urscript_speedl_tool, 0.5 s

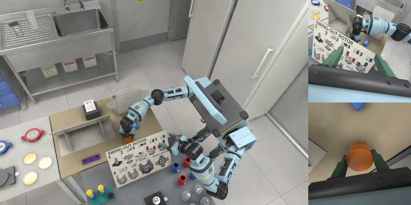R -135 1437 796, 0 100 -1, 99 0 -11, 59. L 120 1108 605, -65 49 58, 66 1 75, 81. Base. Camera 1483, 4 78 62, 100 -5 0

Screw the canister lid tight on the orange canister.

speedl(in_tool([0.000, 0.000, -0.003, 0.00, 0.00, 0.26]), a=5) # right
rq_move(149) # right
speedl(in_tool([0.000, 0.000, 0.000, 0.00, 0.00, 0.00]), a=5) # left
rq_move(67) # left
set_base([0.000, 0.000, 0.000])
